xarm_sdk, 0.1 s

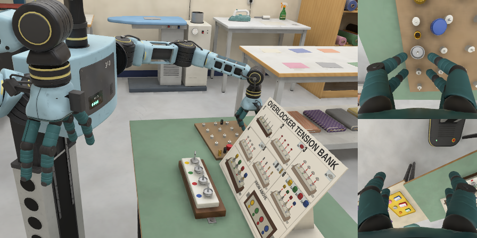R 260 -397 349, 0 0 -100, 0 100 0, 112, tips 19 -66 131, 19 66 131, -19 66 131, -19 -66 131. L 544 461 49, 0 0 -100, -89 -45 0, 36, tips 18 26 131, 19 -26 131, -19 -26 131, -19 26 131. Base. Camera 578 -807 660, -23 87 -44, 96 28 5
right.set_servo_cartesian([259.8, -396.6, 348.5, 179.9, -0.1, -180.0])
right.set_gripper_position(850)
right.move_thumb(18.6, -65.8, 131.2)
right.move_index(18.6, 65.7, 131.2)
right.move_middle(-18.6, 65.7, 131.2)
right.move_ring(-18.6, -65.7, 131.2)
left.set_servo_cartesian([544.2, 461.4, 48.9, -179.9, -0.2, -63.2])
left.set_gripper_position(272)
left.move_thumb(18.4, 26.1, 131.3)
left.move_index(18.6, -25.8, 131.3)
left.move_middle(-18.6, -25.8, 131.2)
left.move_ring(-18.6, 26.1, 131.3)
base.move(0.0, 0.0, 0.0)

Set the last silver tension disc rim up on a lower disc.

right.set_servo_cartesian([259.8, -396.6, 348.4, 179.9, 0.0, -179.9])
left.set_servo_cartesian([544.3, 461.7, 43.3, -179.9, -0.2, -63.2])
left.set_gripper_position(271)
left.move_thumb(18.4, 26.3, 131.3)
left.move_index(18.6, -26.1, 131.4)
left.move_middle(-18.6, -26.1, 131.3)
left.move_ring(-18.6, 26.4, 131.3)
base.move(-0.1, 0.0, 0.0)
